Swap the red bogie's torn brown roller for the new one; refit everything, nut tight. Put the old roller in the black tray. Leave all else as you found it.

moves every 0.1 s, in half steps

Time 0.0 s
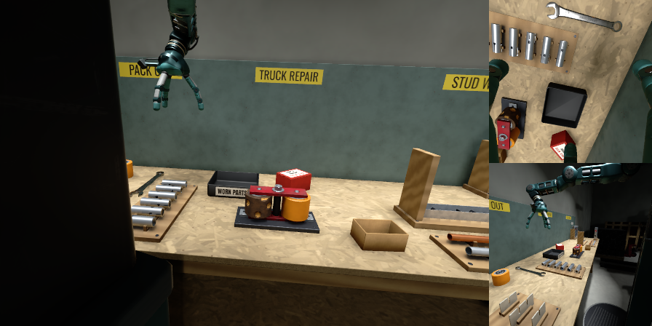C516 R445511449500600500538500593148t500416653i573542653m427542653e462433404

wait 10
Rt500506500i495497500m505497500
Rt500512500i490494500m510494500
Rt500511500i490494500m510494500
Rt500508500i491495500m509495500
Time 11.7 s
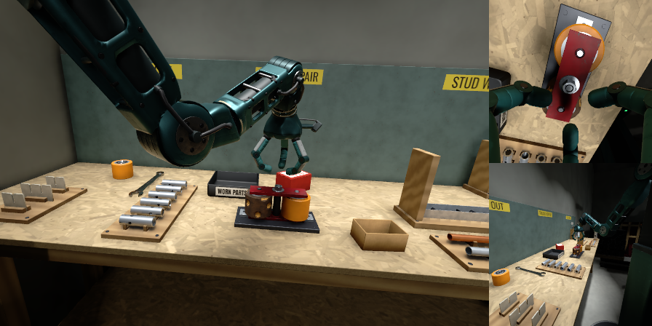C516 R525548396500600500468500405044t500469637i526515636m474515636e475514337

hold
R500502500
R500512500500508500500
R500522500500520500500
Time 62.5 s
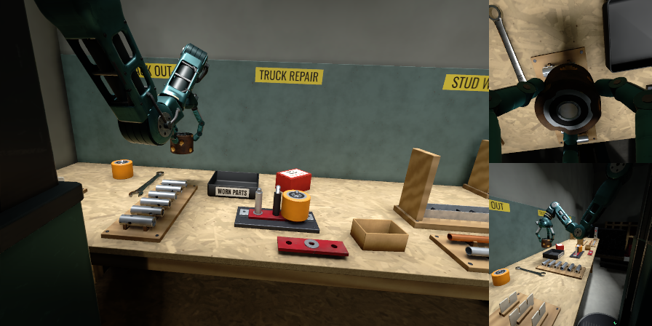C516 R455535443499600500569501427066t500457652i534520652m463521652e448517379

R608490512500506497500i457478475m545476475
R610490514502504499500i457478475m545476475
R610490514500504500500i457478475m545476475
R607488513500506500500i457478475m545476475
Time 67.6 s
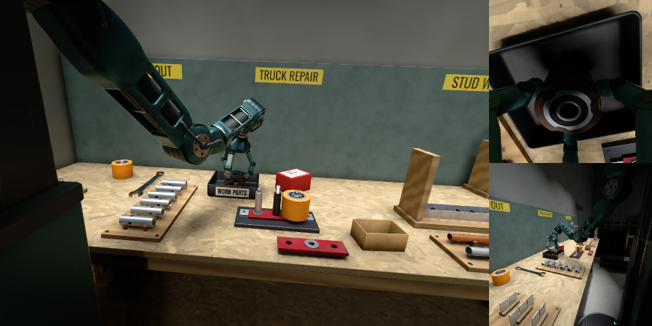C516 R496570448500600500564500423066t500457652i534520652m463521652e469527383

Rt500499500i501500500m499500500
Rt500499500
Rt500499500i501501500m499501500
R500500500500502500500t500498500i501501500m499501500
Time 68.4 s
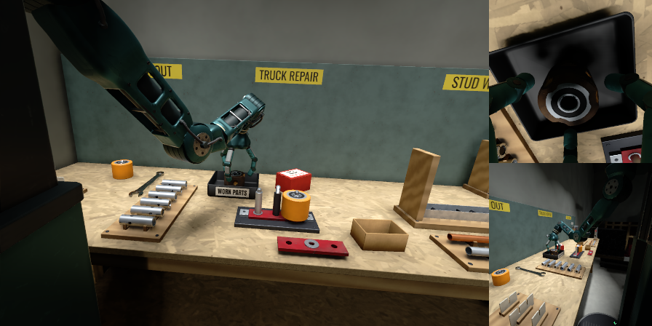C516 R496567448500600500563500423090t500445652i545526652m454527652e469527384

R472424507
R439442514
R410468520500498500500
R395486524
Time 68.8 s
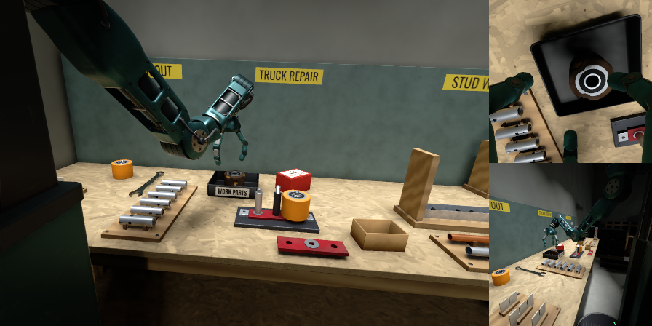C516 R487553450500600501563500423095t500444652i548528652m452528652e465526387

R394496525
R395500524
R397500525
R395500527
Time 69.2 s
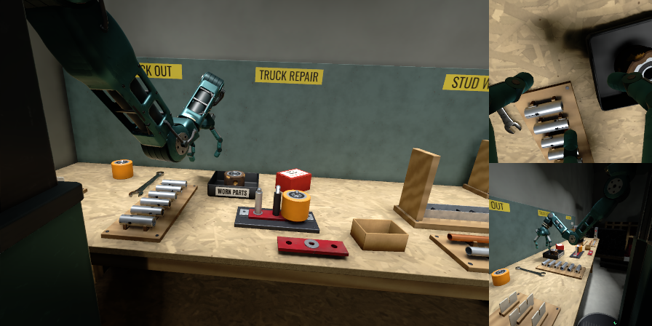C516 R462552456500600500564500423095t500444652i548528652m452528652e454529389

R395500524
R395500524
R395500524500498500500
R395500524
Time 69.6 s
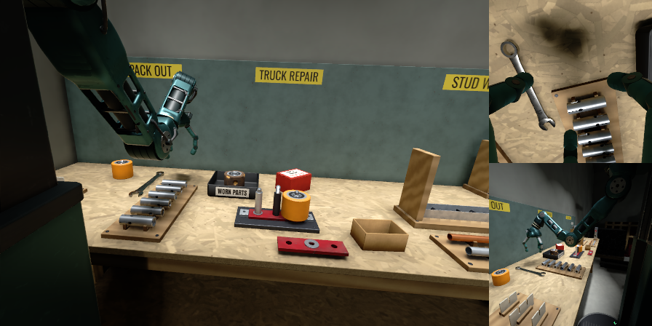C516 R439552462501600500564500423095t500444652i548528652m452528652e443529392

R395500524
R395500527
R394500525
R395500524
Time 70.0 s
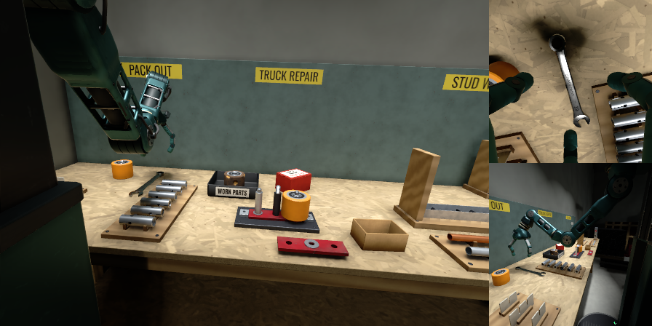C516 R417553467501600500565499424095t500444652i548528652m452528652e431526395

R395498524
R395500524
R398504524501498502500
R410514522
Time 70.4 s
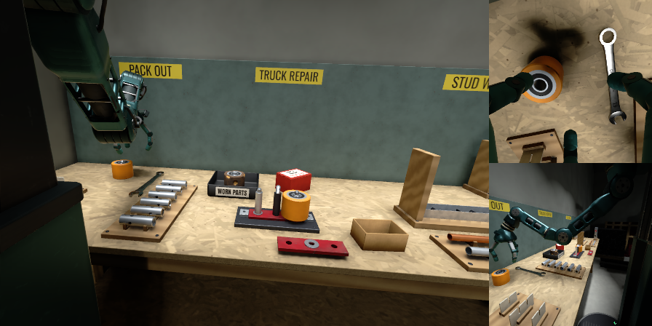C516 R395553472501600500565499424095t500444652i548528652m452528652e420521399

R429522517
R456528510
R478526505
hold
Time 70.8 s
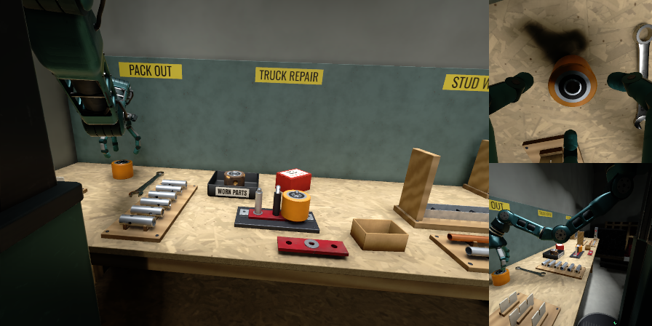C516 R384558475501600500565500424095t500444652i548528652m452528652e415518401

R500504500
hold
hold
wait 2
R503502500
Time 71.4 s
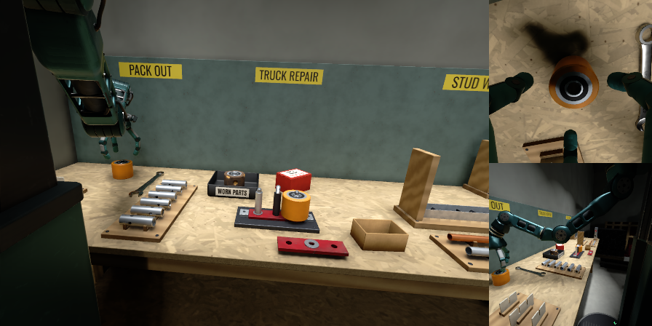C516 R384559475500600500565500424095t500444652i548528652m452528652e415518400

hold
hold
hold
R503514497
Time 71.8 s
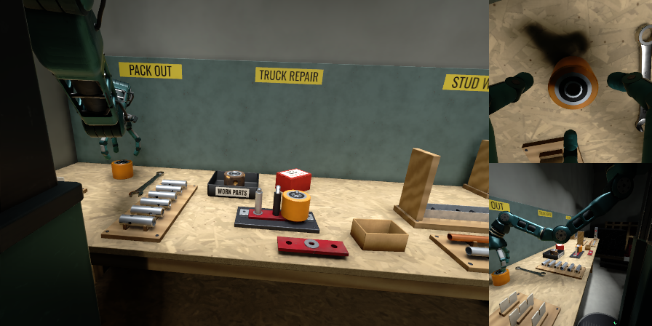C516 R384559475500600500565500424095t500444652i548528652m452528652e415518400

R508530494498502501500
R506542495
R503544500
R500540500
